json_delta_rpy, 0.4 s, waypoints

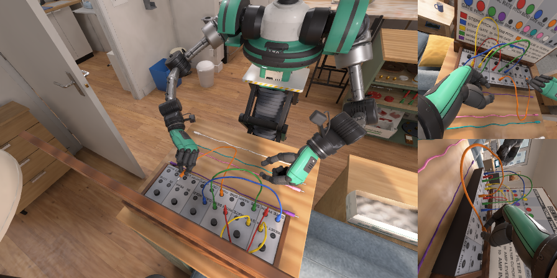R 623 -133 101, 67 4 -74, 15 97 19, 0, tips 14 36 124, 16 58 125, 7 44 64, -10 42 57, -22 41 52. L 549 112 161, -3 -82 -56, -92 -20 33, 7, tips 15 -31 124, 16 -63 125, 7 -43 74, -10 -40 66, -22 -39 59. Base. Camera 877 145 635, -57 -37 -73, -46 88 -8

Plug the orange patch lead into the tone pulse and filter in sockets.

{"right": {"position": {"x": -8.1, "y": 3.7, "z": 15.4}, "rotation": {"roll": 8.4, "pitch": 11.4, "yaw": -9.1}, "thumb": {"thumb_x": 0.0, "thumb_y": 5.2, "thumb_z": -0.6}, "index": {"index_x": 1.1, "index_y": -4.2, "index_z": -1.3}, "middle": {"middle_x": 0.0, "middle_y": 0.0, "middle_z": 1.2}, "ring": {"ring_x": -0.3, "ring_y": -0.1, "ring_z": 0.4}, "little": {"little_x": 0.2, "little_y": -0.6, "little_z": 0.5}}, "left": {"position": {"x": 0.2, "y": 0.0, "z": -0.3}, "thumb": {"thumb_x": -0.1, "thumb_y": 0.1, "thumb_z": 0.0}, "index": {"index_x": 0.0, "index_y": 1.0, "index_z": 0.0}, "middle": {"middle_x": -0.1, "middle_y": 0.3, "middle_z": -0.5}, "ring": {"ring_x": 0.0, "ring_y": -0.2, "ring_z": -0.7}, "little": {"little_x": 0.2, "little_y": 0.0, "little_z": -0.2}}}
